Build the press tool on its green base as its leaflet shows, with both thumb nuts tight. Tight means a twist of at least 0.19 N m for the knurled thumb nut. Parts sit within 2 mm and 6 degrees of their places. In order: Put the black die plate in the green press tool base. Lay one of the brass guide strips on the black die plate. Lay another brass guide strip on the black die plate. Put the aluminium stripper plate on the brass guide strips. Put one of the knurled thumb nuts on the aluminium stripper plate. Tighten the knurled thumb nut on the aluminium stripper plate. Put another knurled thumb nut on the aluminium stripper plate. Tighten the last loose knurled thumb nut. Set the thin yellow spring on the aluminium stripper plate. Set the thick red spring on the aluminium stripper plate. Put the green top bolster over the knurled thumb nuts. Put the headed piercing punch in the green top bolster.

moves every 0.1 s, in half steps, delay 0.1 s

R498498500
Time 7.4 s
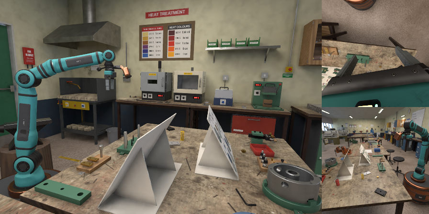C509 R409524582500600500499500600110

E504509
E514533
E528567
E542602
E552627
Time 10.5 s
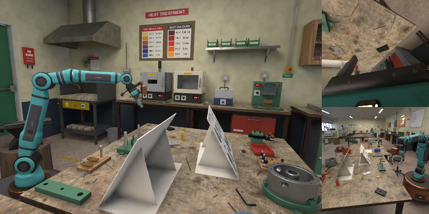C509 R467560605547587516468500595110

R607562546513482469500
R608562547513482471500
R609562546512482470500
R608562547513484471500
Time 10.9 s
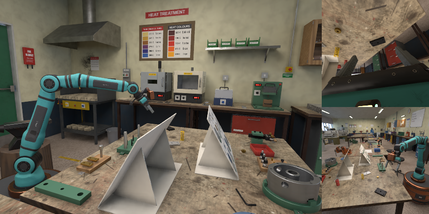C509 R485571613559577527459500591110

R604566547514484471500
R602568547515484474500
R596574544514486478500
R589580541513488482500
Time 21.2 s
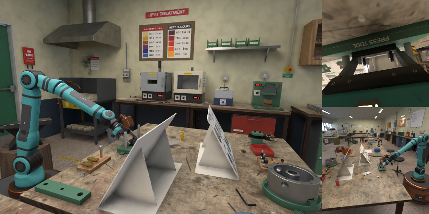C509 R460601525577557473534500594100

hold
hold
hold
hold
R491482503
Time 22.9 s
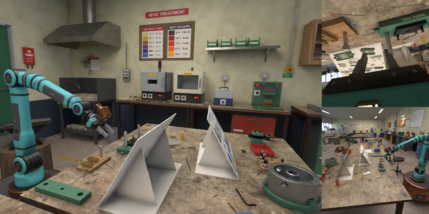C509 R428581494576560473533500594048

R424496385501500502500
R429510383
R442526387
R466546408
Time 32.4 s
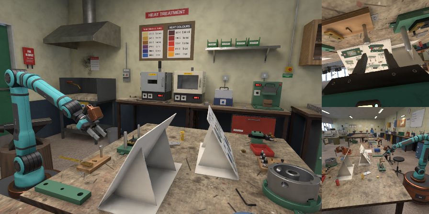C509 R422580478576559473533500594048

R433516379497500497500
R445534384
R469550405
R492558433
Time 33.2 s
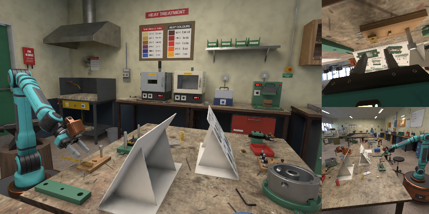C509 R413591453577557472533501594048

hold
R498498501
hold
R500502500
R506514500
R514528497502502499500
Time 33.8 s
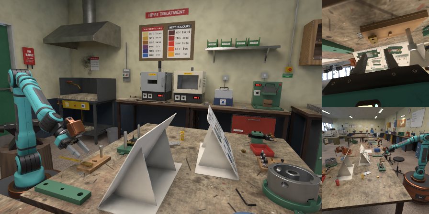C509 R413592453577557472533501594048

R520542495
R521542495
R517536494
R511522496
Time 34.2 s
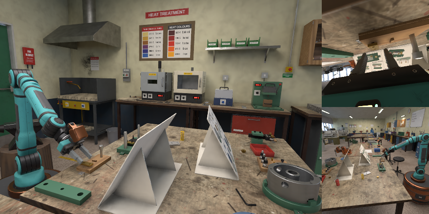C509 R417599452577557472534500594048

R504510501
R501504502
hold
hold
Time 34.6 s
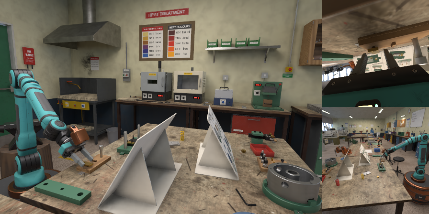C509 R418601452577557472534500594048

hold
R498496501499500498460
R498496501499500498460
R498496501500500500460
R499498503500500500472
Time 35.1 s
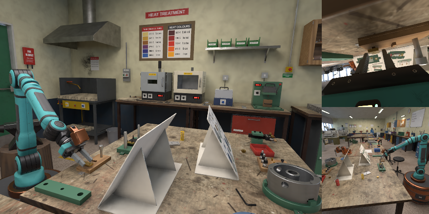C509 R418601452577557472534500594023

hold
hold
hold
hold
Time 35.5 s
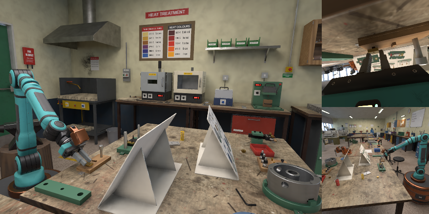C509 R418601452577557472534500594023

hold
R498482501
R499462504
R505426513
R512402528
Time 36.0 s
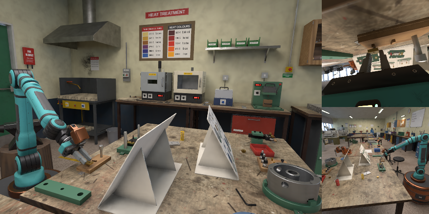C509 R418596452577557472534500594023

R525390553
R537396574
R548410593
R555424606
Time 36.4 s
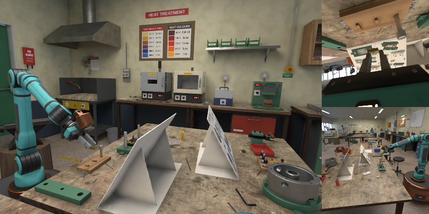C509 R423581461577557472534500594023

R560440612
R562454618
R563464622
R564474624
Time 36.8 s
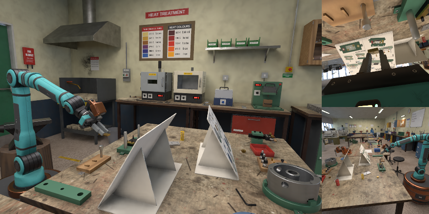C509 R434571482577557472534501594023

R564486624
R566496623
R566508623
R564518624501500497500
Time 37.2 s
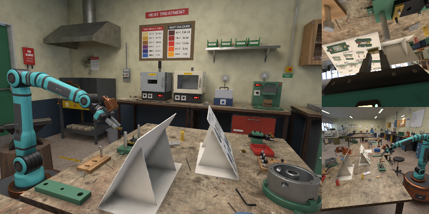C509 R446570502577557472534501594023

R563532622
R562542618
R558554613
R555564603
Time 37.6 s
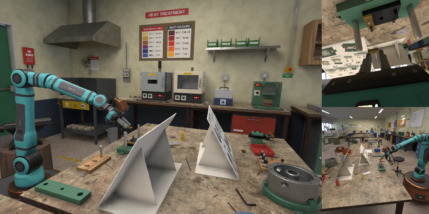C509 R455575520577556471534500594023

R544570584
R531568561
R514550533
R505526515
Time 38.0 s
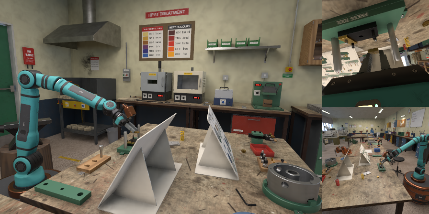C509 R463588534578556472534500594023

R499506503
hold
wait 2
R498502501
R498506501
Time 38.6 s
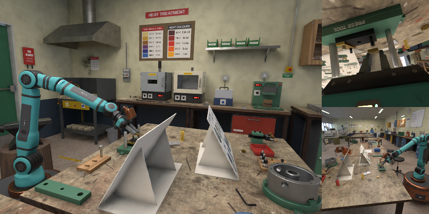C509 R463590535578556472534500594023

R498510501
R497512499
R497512499
R497514499
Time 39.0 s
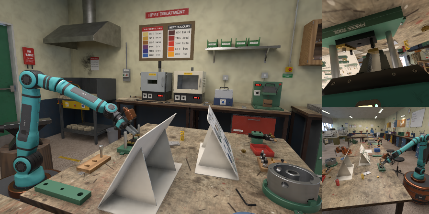C509 R463591535578556472534500594023

R498518501
R498524501
R498524501
R500520500
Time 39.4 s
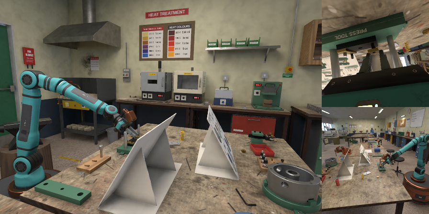C509 R463595534578556472534500594023

R498512501
R498506501
hold
hold
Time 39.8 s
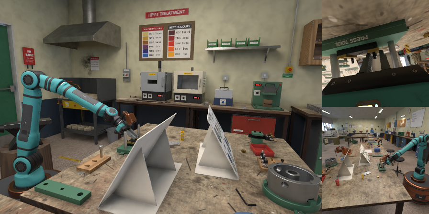C509 R463598534578556472534500594023

hold
R498500501500500500511
hold
hold
hold
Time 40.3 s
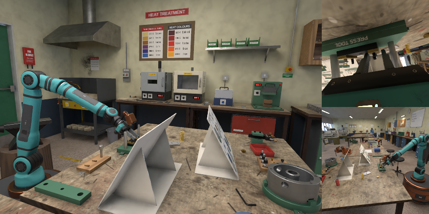C509 R463598535578556472534500594034

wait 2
R492484501
R484470504
R475440507
R468418512
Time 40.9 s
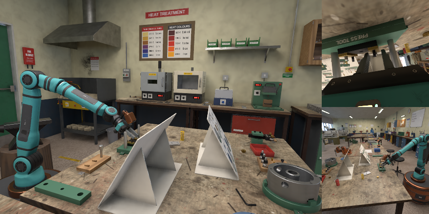C509 R461594535578556472534500594034

R466398512
R464386511
R464382507
R463386503
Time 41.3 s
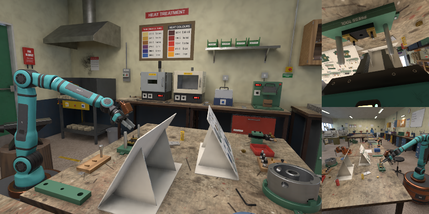C509 R456577537578556472534500594034

R467400497
R475424494
R483450493
hold
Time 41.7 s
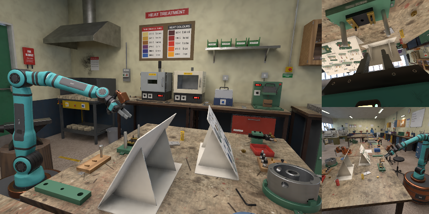C509 R451563536578557472534500594034

hold
R498494501
hold
hold
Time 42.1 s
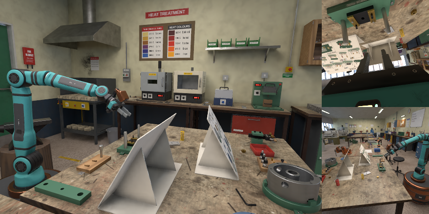C509 R451562536578557472534500594034

hold
hold
R497498499 B502504498
B505511494
B510520489
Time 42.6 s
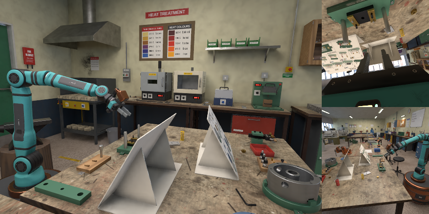C509 R451561536578556472534499594034

B514529484
B519537479
B522544475
B526550472
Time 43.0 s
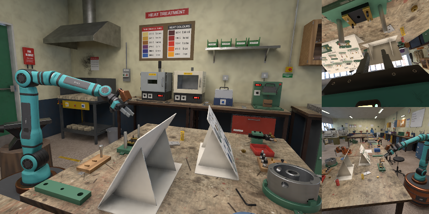C509 R457562539576556468540500592034

B529556469
B532560466
B533564464
B535566463
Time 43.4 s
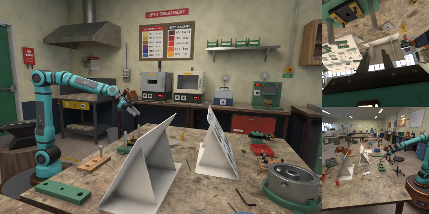C509 R467562543573557461548500588034

B535568462
B536568462
B535567462
B535565463
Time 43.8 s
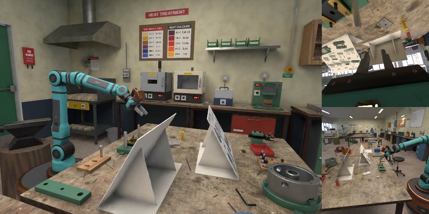C509 R477562547569556454556500583034

B532562465
B530558468
B527553471
B524547474
